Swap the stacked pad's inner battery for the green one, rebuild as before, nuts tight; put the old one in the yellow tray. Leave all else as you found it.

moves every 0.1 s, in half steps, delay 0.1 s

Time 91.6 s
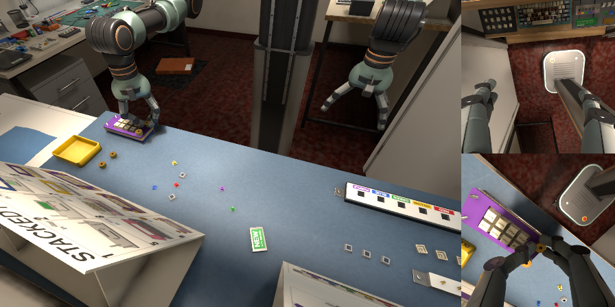C548 R434606378500600500590500544005t500489645i512510646m488513647e461550452 L579602376500600501413499549126t500575645i512426647m488426647e617530444

hold
hold
R502498500500500500500t500510496i500494498m500491497
Rt500504499i500498499m500497499
Rt500499500i500501500m500501500
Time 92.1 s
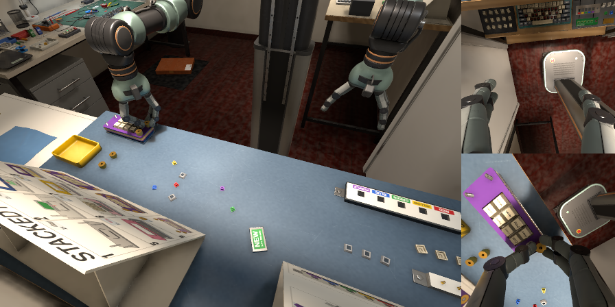C548 R434606377500600500581500559006t500489645i512510646m488514647e461550452 L579602376500600501413499549126t500575645i512426647m488426647e617530444

Rt500498500i500502500m500502500
Rt500497500i500503500m500503500
R500498500t500496500i500504500m500504500
Rt500495500i500505500m500504500
R500498502i500505500m500502500
Ri500503500
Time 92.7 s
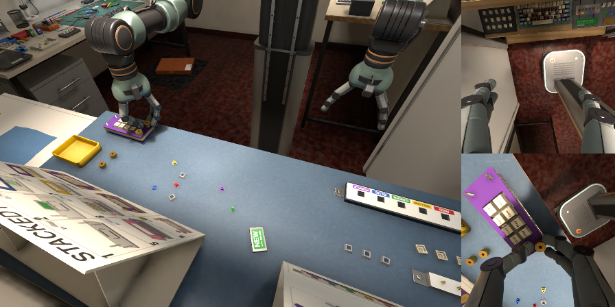C548 R434606377500600500581500559016t500484645i512515646m488518647e461550451 L579603376500600501413499549126t500575645i512426647m488426647e617530444

hold
R500498502500502500500m500499500
R500494500500510500500
R500490500500526500500
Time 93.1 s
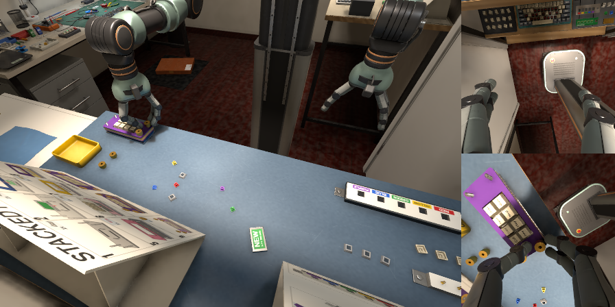C548 R434606377500600500581500559020t500481645i512518646m488519647e462550452 L579603376500600501413499549126t500575645i512426647m488426647e617530444

R500492502500562500500
R499494504500594500500
R499496506500606500500
R501498506500610500500
